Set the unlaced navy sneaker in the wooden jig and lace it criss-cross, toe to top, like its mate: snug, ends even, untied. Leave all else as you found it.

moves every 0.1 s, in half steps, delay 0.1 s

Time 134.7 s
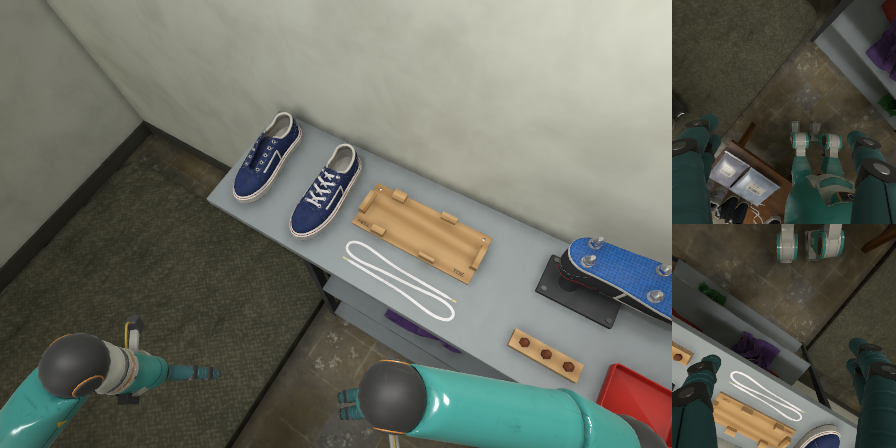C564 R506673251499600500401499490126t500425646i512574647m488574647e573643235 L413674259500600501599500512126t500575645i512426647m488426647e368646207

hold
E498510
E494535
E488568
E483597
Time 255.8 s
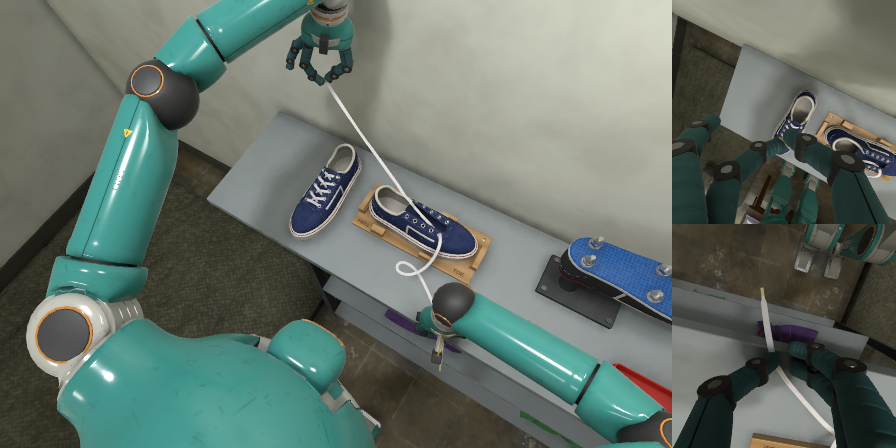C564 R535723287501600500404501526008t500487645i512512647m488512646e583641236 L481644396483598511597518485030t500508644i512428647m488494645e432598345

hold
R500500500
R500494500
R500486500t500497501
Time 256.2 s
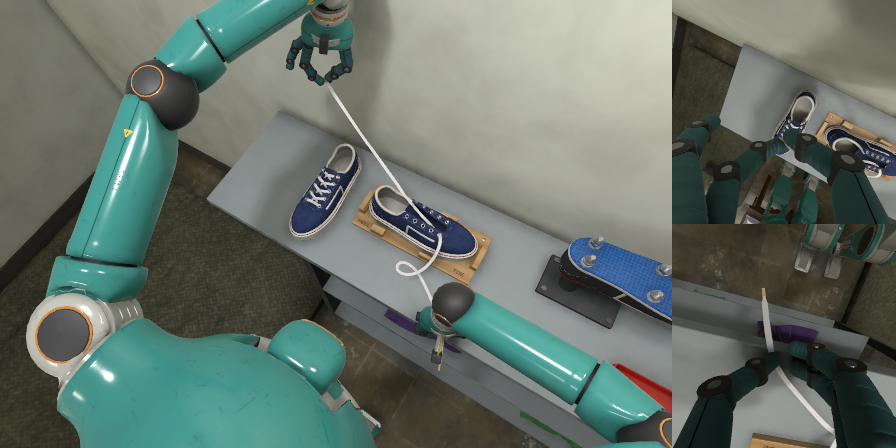C564 R535723287501600500404501526009t500486646i512512647m488512646e583640236 L481644396483598511597518485030t500508644i512428647m488494645e432599345

R501474502t500499500
R500466500t500501500
R500470500
R500478500
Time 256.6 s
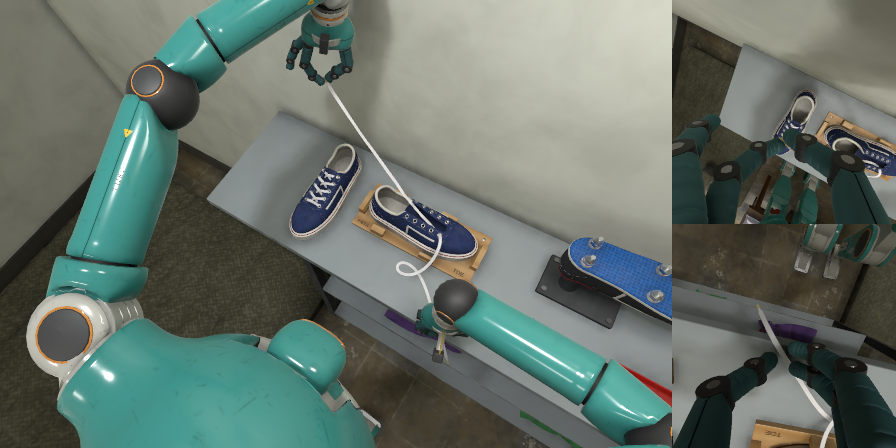C564 R535717287501600501404501526010t500485646i512512647m488512646e584638236 L481644396483598511597518485030t500508644i512428647m488494645e432598345

hold
hold
hold
R500500500
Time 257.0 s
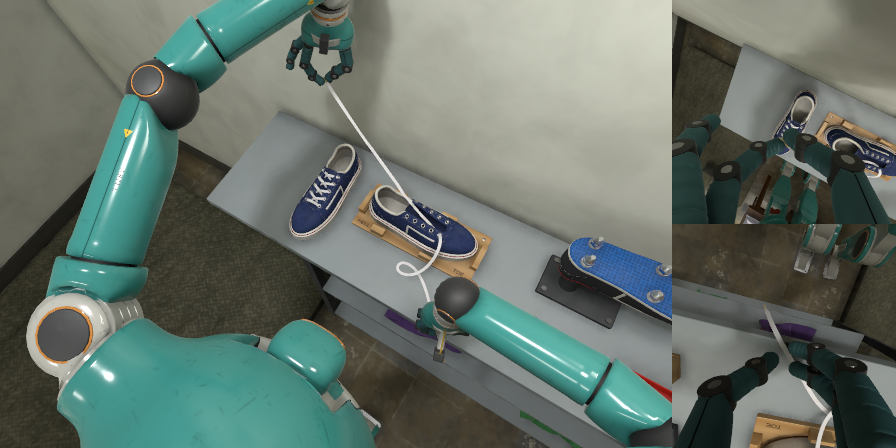C564 R535715287501600500404501526009t500486646i512512647m488512646e584636236 L481644396483598511597518485030t500508644i512428647m488494645e432598345

hold
hold
hold
hold
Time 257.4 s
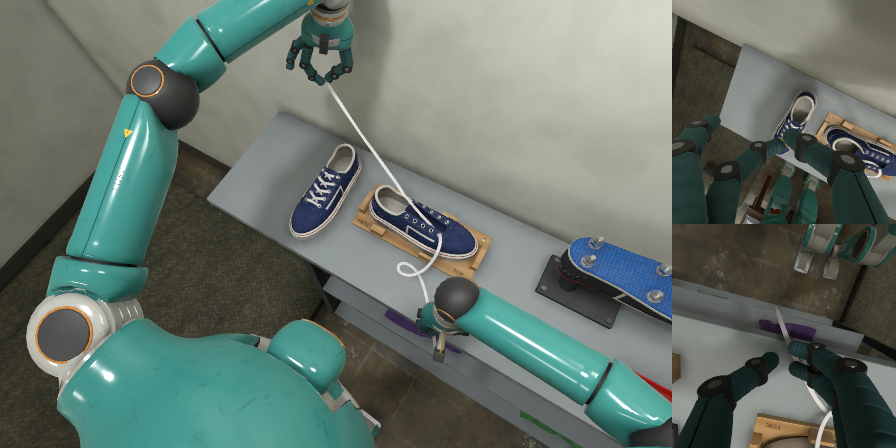C564 R535715287501600500404501526009t500486646i512512647m488512646e584636236 L481644396483598511597518485030t500508644i512428647m488494645e432598345

hold
hold
hold
hold
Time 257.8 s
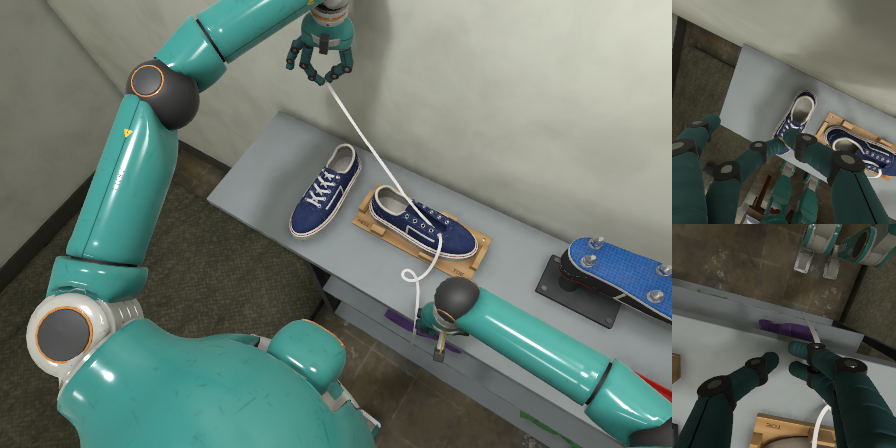C564 R535715287501600500404501526009t500486646i512512647m488512646e584636236 L481644396483598511597518485030t500508644i512428647m488494645e432598345

hold
hold
hold
hold
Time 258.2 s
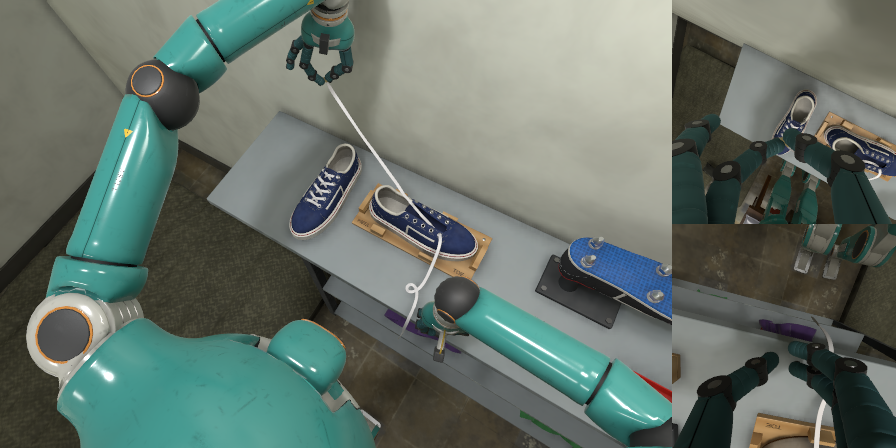C564 R535715287501600500404501526009t500486646i512512647m488512646e584636236 L481644396483598511597518485030t500508644i512428647m488494645e432598345

hold
hold
hold
hold
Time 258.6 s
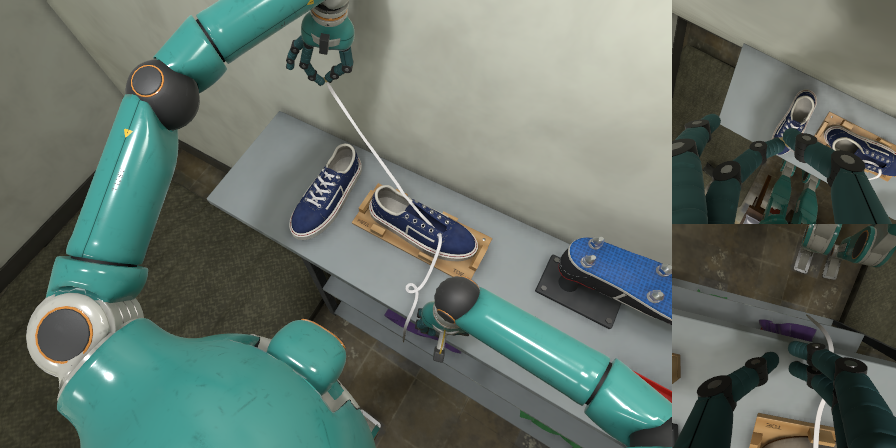C564 R535715287501600500404501526009t500486646i512512647m488512646e584636236 L481644396483598511597518485030t500508644i512428647m488494645e432598345

hold
hold
hold
hold
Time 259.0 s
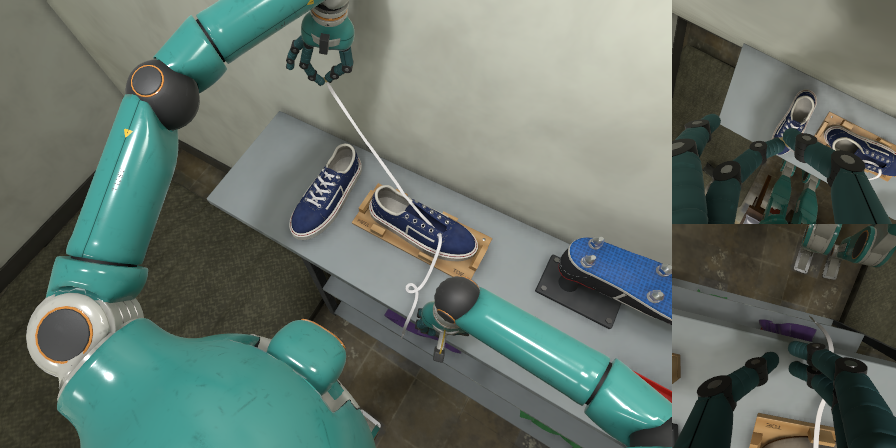C564 R535715287501600500404501526009t500486646i512512647m488512646e584636236 L481644396483598511597518485030t500508644i512428647m488494645e432598345

hold
hold
R498498508500492500500
R496496517500484500500
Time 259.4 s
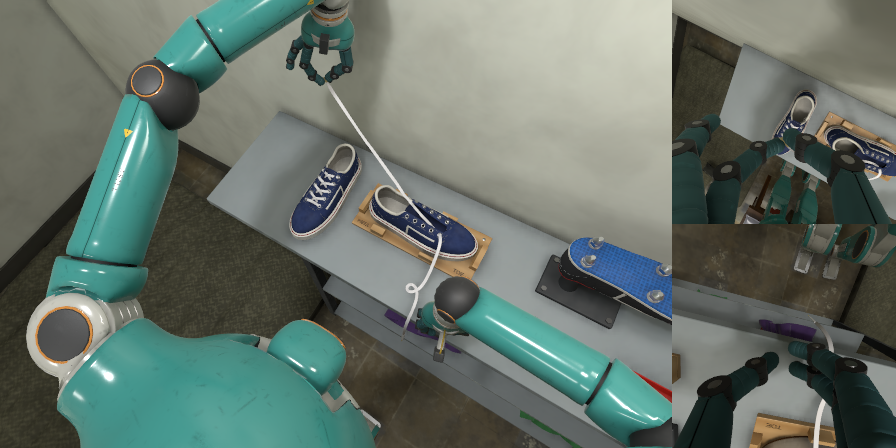C564 R535715287501600500403501524009t500486646i512512647m488512646e584636236 L481644396483598511597518485030t500508644i512428647m488494645e432598345

R493492523500474500500
R492490529500466500500
R493492533500464500500
R491494534500462500500
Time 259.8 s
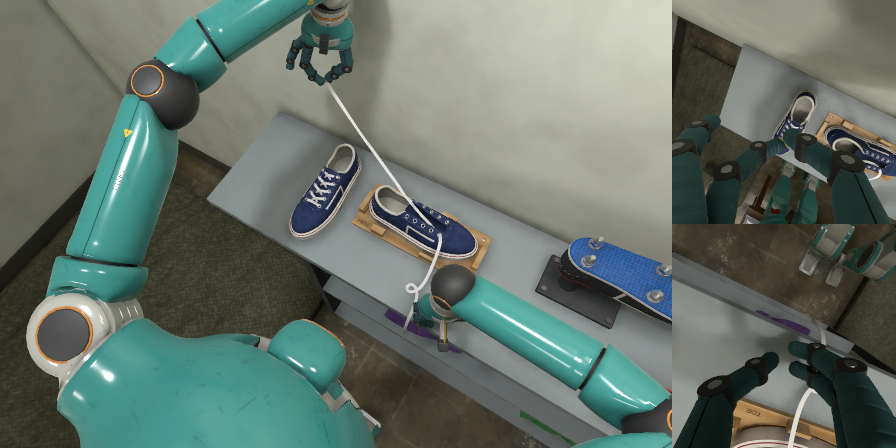C564 R534713293501600500400501502009t500486646i512512647m488512646e582635241 L481644396483598511597518485030t500508644i512428647m488494645e432598345

R491496534500462500500
R490500533500462500500
R493502533500464500500
R493502533500464500500
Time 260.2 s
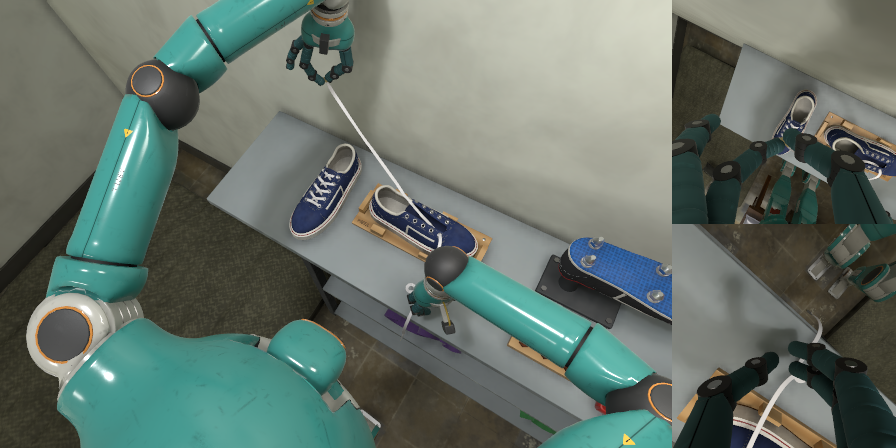C564 R532713300501600500404501474009t500486646i512512647m488512646e579635248 L481644396483598511597518485030t500508644i512428647m488494645e432598345

R490502533500464500500
R490502533500462500500
R491502534500462500500
R493502533500464500500e484494527
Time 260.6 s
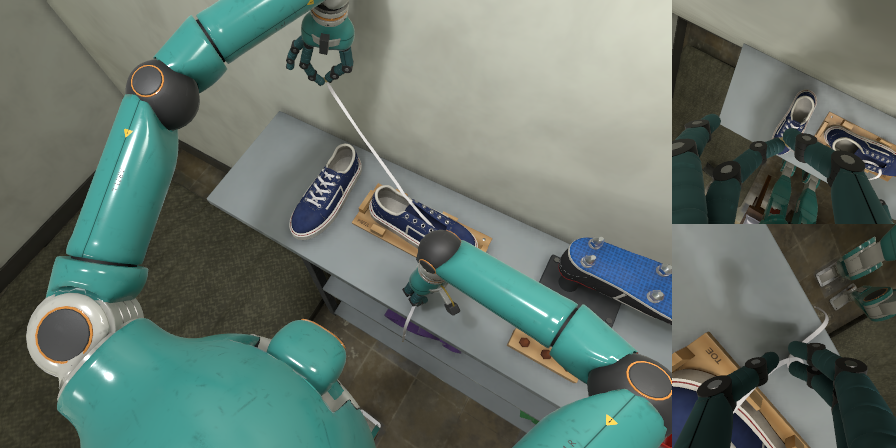C564 R530713308501600500415501448009t500486646i512512647m488512646e575635253 L481644396483598511597518485030t500508644i512428647m488494645e432598345

R493502533500464500500e483494525
R493502533500462500500e482498523
R493502533500462500500e481500522
R492504531500464500500e481502522
